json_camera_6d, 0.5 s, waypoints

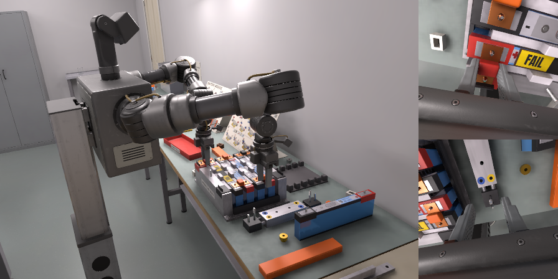R 193 143 1143, 8 93 35, 37 30 -88, 44. L -14 93 1476, 7 93 36, 37 31 -88, 30. Base. Camera 726, -8 -93 -36
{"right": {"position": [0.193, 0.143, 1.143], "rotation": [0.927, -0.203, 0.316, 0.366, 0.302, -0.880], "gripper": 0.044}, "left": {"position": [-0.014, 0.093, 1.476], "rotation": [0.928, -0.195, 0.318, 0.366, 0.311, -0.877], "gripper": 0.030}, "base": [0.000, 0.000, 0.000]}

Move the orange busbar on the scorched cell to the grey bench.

{"right": {"position": [0.119, 0.117, 1.252], "rotation": [0.927, -0.199, 0.318, 0.367, 0.306, -0.879], "gripper": 0.044}, "left": {"position": [-0.014, 0.093, 1.477], "rotation": [0.928, -0.195, 0.318, 0.366, 0.311, -0.877], "gripper": 0.015}, "base": [0.000, 0.000, 0.000]}
